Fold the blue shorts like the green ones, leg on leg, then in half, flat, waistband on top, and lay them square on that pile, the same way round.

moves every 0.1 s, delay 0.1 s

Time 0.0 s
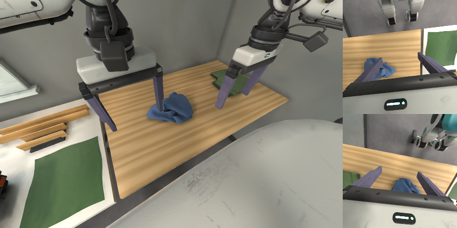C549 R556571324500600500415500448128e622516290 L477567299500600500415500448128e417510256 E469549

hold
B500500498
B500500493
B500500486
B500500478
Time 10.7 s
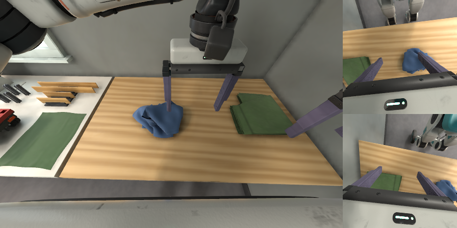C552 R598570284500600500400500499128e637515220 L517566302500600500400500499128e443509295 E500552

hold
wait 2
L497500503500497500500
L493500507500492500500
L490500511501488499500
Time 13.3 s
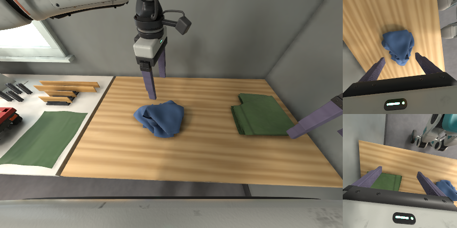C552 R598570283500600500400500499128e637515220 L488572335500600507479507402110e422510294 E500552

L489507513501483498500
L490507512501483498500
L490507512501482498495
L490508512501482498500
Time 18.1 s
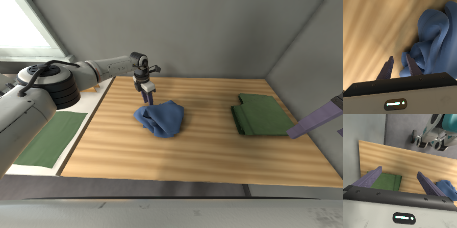C552 R598570283500600500400500499128e637515220 L467629364500600500567500426046e433544299 E500552

hold
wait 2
L500502500
L500505500
L500506500
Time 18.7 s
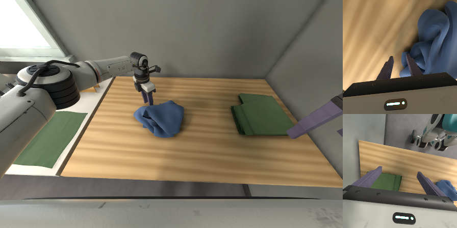C552 R598570283500600500400500499128e637515220 L467630364500600501567500426046e433544299 E500552

L500506500
L500506500
L500507500
L500508500
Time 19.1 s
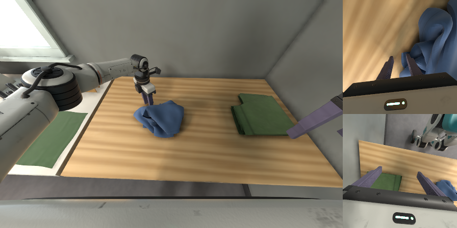C552 R598570283500600500400500499128e637515220 L467632365500600500567500426046e434546299 E500552

L500500500
hold
hold
hold
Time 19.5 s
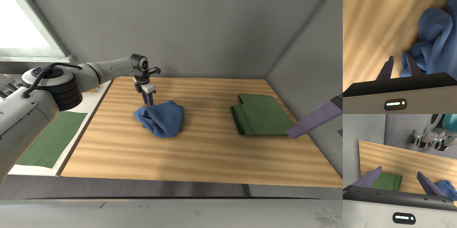C552 R598570283500600500400500499128e637515220 L467631364500600500567500426046e434545299 E500552

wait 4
L500502500500500500494
hold
L500503500
L500504500
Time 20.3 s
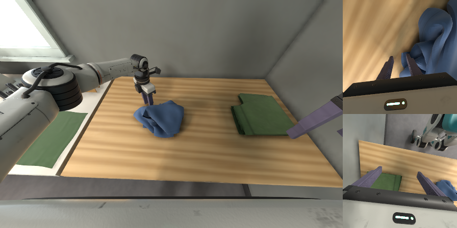C552 R598570283500600500400500499128e637515220 L467631364500600500567500426045e434546299 E500552

hold
hold
L500504501501500500494
hold
L499504501500500500494
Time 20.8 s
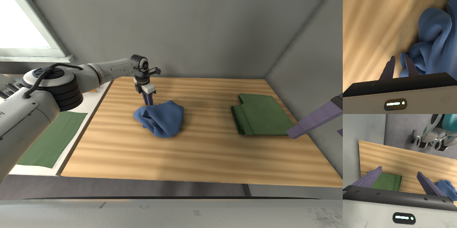C552 R598570283500600500400500499128e637515220 L467632364501600500567499426034e434546299 E500552

L499504501
L499503501501500501494
hold
L498504501501500501494
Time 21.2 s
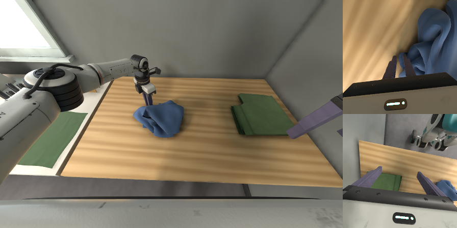C552 R598570283500600500400500499128e637515220 L467632364501600500567499426023e434546300 E500552

hold
L498504501501500500493
hold
L498504502500500501494
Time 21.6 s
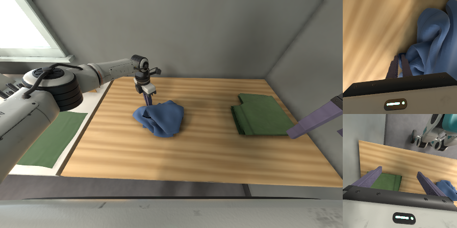C552 R598570283500600500400500499128e636515220 L467632364501600500567500426012e433546300 E500552

L498504502500500501494
hold
hold
hold
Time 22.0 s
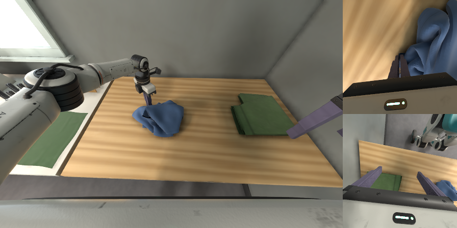C552 R598570283500600500400500499128e637515220 L467632364501600500567500426005e434546300 E500552

hold
hold
hold
L498505501
hold
L498504501
hold
hold
hold
L498505501
hold
hold
L498504501
hold
L498505501
hold
hold
L498504501
hold
hold
hold
L498505501
hold
hold
L498504501
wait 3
L498505501
hold
hold
L498504501
hold
L498505501
hold
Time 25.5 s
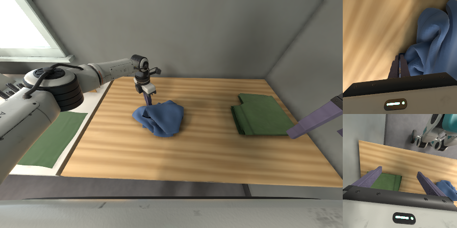C552 R598570283500600500400500499128e636515220 L467632364501600500567500426005e434546300 E500552

hold
hold
hold
L498504501
hold
hold
L498505501
hold
hold
L498504501
hold
L498505501
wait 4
L498504501
hold
hold
L499497500
L498493500
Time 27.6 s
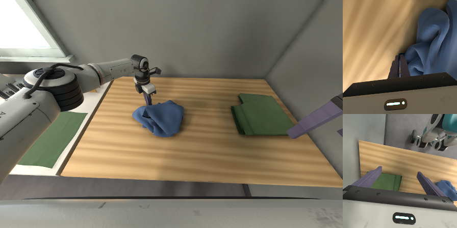C552 R598570283500600500400500499128e637515220 L467632364501600500567500426005e434546300 E500552

L498486500
L499479500
L500474499
L501473498501500499500
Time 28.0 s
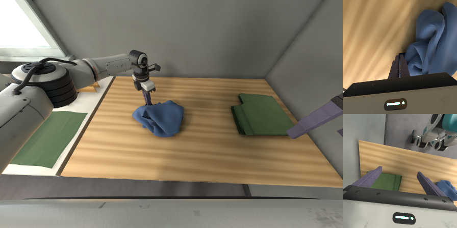C552 R598570283500600500400500499128e637515220 L467626364500600500567500426004e431542299 E500552

L501473498502500497500
L501473498504500495500
L502473497505500495500
L502474496504500495500
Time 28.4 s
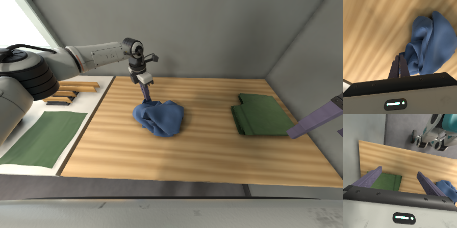C552 R598570283500600500400500499128e637515220 L467614363504600504567500426004e423535298 E500552

L503474496504500495500
L502473496504500495500
L502474494504500495500
L503474493504500494500
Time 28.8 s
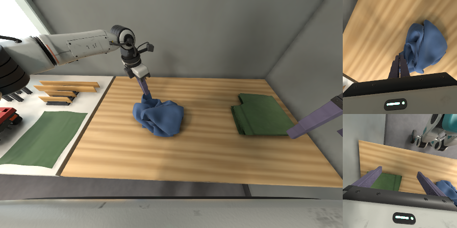C552 R598570283500600500400500499128e637515220 L468602361512599512567501426004e414529295 E500552

L503474493504500494500
L503474493504500495500
L503475493504500495500
L502478493504500496500
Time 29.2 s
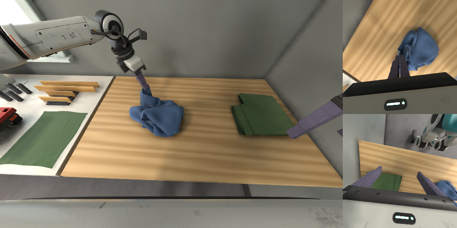C552 R598570283500600500400500499128e637515220 L469590358520596519567501426004e405525291 E500552

L502482494503500497500
L502487495502500497500
L501494497
L500498499
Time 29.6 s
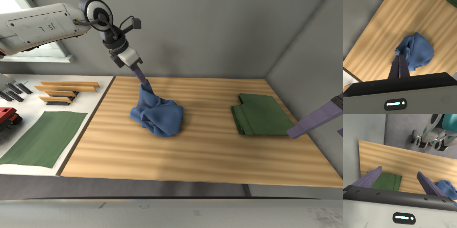C552 R598570283500600500400500499128e637515220 L470582356525594524567501426004e400523287 E500552

hold
hold
hold
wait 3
L501493499501500499500
